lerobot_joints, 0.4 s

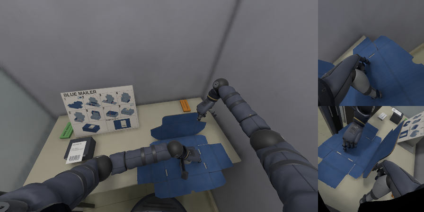R joints 55 26 -42 58 68 -105 -80, 561 -260 139, -12 -35 -93, -26 92 -31, 67, tips 15 -12 123, 15 96 126, 6 44 75, -10 40 66, -22 39 60. L joints 32 6 -76 90 35 -54 -5, 347 -161 15, 0 -1 -100, -20 98 -1, 66, tips 15 10 123, 15 -99 126, 6 -44 75, -10 -40 66, -21 -39 60. Torso joints 772. Base. Camera 128 6 704, 69 3 -73, 5 -100 0
{"right_j1.pos": 54.8, "right_j2.pos": 26.1, "right_j3.pos": -41.6, "right_j4.pos": 58.2, "right_j5.pos": 67.8, "right_j6.pos": -105.1, "right_j7.pos": -80.3, "right_grip.pos": 70, "right_thumb_x.pos": 14.9, "right_thumb_y.pos": -12.3, "right_thumb_z.pos": 122.9, "right_index_x.pos": 15.0, "right_index_y.pos": 96.3, "right_index_z.pos": 126.1, "right_middle_x.pos": 6.1, "right_middle_y.pos": 43.7, "right_middle_z.pos": 74.6, "right_ring_x.pos": -9.8, "right_ring_y.pos": 40.2, "right_ring_z.pos": 65.9, "right_little_x.pos": -21.5, "right_little_y.pos": 39.0, "right_little_z.pos": 59.9, "left_j1.pos": 31.6, "left_j2.pos": 6.2, "left_j3.pos": -75.6, "left_j4.pos": 89.6, "left_j5.pos": 35.3, "left_j6.pos": -54.4, "left_j7.pos": -5.0, "left_grip.pos": 69, "left_thumb_x.pos": 15.5, "left_thumb_y.pos": 9.7, "left_thumb_z.pos": 122.7, "left_index_x.pos": 15.4, "left_index_y.pos": -98.6, "left_index_z.pos": 125.5, "left_middle_x.pos": 6.3, "left_middle_y.pos": -43.5, "left_middle_z.pos": 74.7, "left_ring_x.pos": -9.9, "left_ring_y.pos": -40.2, "left_ring_z.pos": 66.2, "left_little_x.pos": -21.2, "left_little_y.pos": -38.8, "left_little_z.pos": 59.6, "t1.pos": 772.0, "forward.pos": 0.0, "left.pos": 0.0, "turn_left.pos": 0.0}

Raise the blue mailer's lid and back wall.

{"right_j1.pos": 52.5, "right_j2.pos": 22.1, "right_j3.pos": -43.3, "right_j4.pos": 55.3, "right_j5.pos": 65.5, "right_j6.pos": -100.3, "right_j7.pos": -80.3, "right_grip.pos": 70, "right_thumb_x.pos": 15.3, "right_thumb_y.pos": -11.8, "right_thumb_z.pos": 123.4, "right_index_x.pos": 16.2, "right_index_y.pos": 95.8, "right_index_z.pos": 126.4, "right_middle_x.pos": 6.1, "right_middle_y.pos": 43.7, "right_middle_z.pos": 74.9, "right_ring_x.pos": -9.8, "right_ring_y.pos": 40.2, "right_ring_z.pos": 65.7, "right_little_x.pos": -21.3, "right_little_y.pos": 39.0, "right_little_z.pos": 60.0, "left_j1.pos": 31.3, "left_j2.pos": 6.3, "left_j3.pos": -75.9, "left_j4.pos": 88.0, "left_j5.pos": 35.2, "left_j6.pos": -53.5, "left_j7.pos": -5.6, "left_grip.pos": 65, "left_thumb_x.pos": 13.4, "left_thumb_y.pos": 7.2, "left_thumb_z.pos": 123.2, "left_index_x.pos": 14.6, "left_index_y.pos": -96.0, "left_index_z.pos": 126.0, "left_middle_x.pos": 6.3, "left_middle_y.pos": -43.5, "left_middle_z.pos": 74.6, "left_ring_x.pos": -10.0, "left_ring_y.pos": -40.0, "left_ring_z.pos": 65.7, "left_little_x.pos": -21.8, "left_little_y.pos": -38.9, "left_little_z.pos": 60.2, "t1.pos": 771.2, "forward.pos": 0.0, "left.pos": 0.0, "turn_left.pos": 0.0}
